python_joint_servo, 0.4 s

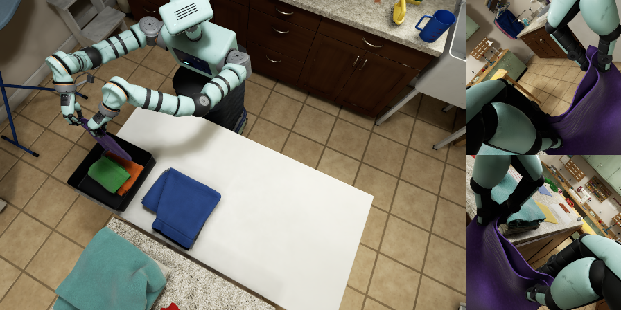R joints 99 47 -28 75 99 -108 56, 665 -150 1154, 14 12 -98, 92 34 17, 0, tips 13 33 104, 18 43 105, 3 40 106. L joints 115 23 -41 56 87 -99 64, 665 -55 1155, 14 -13 -98, -93 33 -17, 0, tips 13 -31 106, 18 -41 105, 3 -38 105. Torso joints 158. Base. Camera 841 556 2014, -34 -16 -93, -45 89 1
right.servo_j([1.723, 0.824, -0.481, 1.315, 1.724, -1.893, 0.970])
right.gripper.move(0.000)
right.move_thumb(0.013, 0.033, 0.104)
right.move_index(0.018, 0.043, 0.105)
right.move_middle(0.003, 0.040, 0.106)
left.servo_j([2.002, 0.404, -0.714, 0.984, 1.511, -1.734, 1.119])
left.gripper.move(0.000)
left.move_thumb(0.013, -0.031, 0.106)
left.move_index(0.018, -0.041, 0.105)
left.move_middle(0.003, -0.038, 0.105)
torso.move(0.158)
base.move(0.000, 0.000, 0.000)

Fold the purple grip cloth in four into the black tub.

right.servo_j([1.722, 0.834, -0.481, 1.337, 1.734, -1.902, 0.987])
right.move_thumb(0.019, 0.071, 0.080)
right.move_index(0.015, 0.017, 0.089)
right.move_middle(0.005, 0.026, 0.096)
left.servo_j([2.001, 0.412, -0.714, 1.011, 1.519, -1.750, 1.140])
left.move_thumb(0.019, -0.072, 0.080)
left.move_index(0.014, -0.014, 0.088)
left.move_middle(0.005, -0.025, 0.096)
base.move(0.042, 0.000, 0.000)
